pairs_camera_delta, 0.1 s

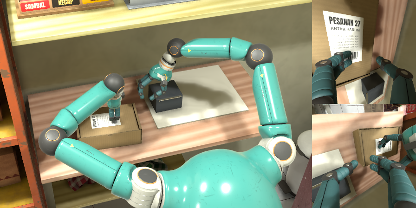R -34 -34 1771, -47 73 49, -87 -27 -42, 27, tips 0 -23 145, 12 21 146, -12 21 146. L -174 15 1803, -12 37 92, -18 -92 34, 58, tips 0 38 146, 12 -37 147, -12 -37 147. Base. Camera 2194, 2 -75 -66

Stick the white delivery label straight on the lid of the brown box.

R: position x=-1 y=+0 z=+0 grip=+1 thumb thumb_x=+0 thumb_y=+0 thumb_z=+1 index index_x=+0 index_y=+0 index_z=+0 middle middle_x=+0 middle_y=+0 middle_z=+1 | L: position x=+3 y=+7 z=+7 rotation rx=+0.1 ry=+0.0 rz=+0.0 grip=-1 thumb thumb_x=+0 thumb_y=+0 thumb_z=+0 index index_x=+0 index_y=+1 index_z=-1 middle middle_x=+0 middle_y=+0 middle_z=+0
